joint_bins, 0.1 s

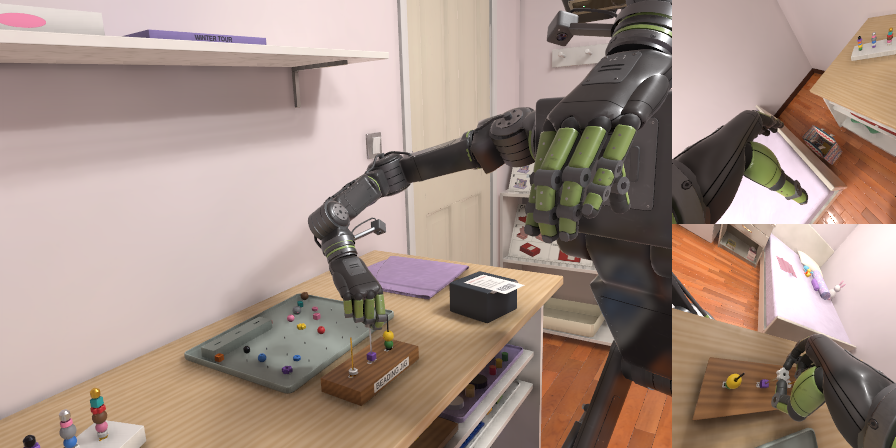R joints 53 66 -66 99 109 -60 -64, 418 -254 98, 0 4 -100, 11 99 4, 9, tips 18 30 106, 18 62 108, 7 45 64, -10 42 57, -22 42 52. L joints 81 42 -41 105 60 -110 43, 509 228 403, 0 0 -100, -100 0 0, 96, tips 15 12 123, 21 -106 124, 4 -106 125, -13 -107 122, -28 -104 102. Torso joints 442. Base. Camera 933 502 511, -51 -83 -22, -84 53 -7

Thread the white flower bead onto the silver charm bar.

127 128 128 128 128 129 127 13 128 128 128 128 128 128 128 128 128 128 128 128 128 128 128 128 128 128 128 128 128 128 255 128 128 128 128 128 128 128 128 128 128 128 128 128 128 128 128 128 128 128
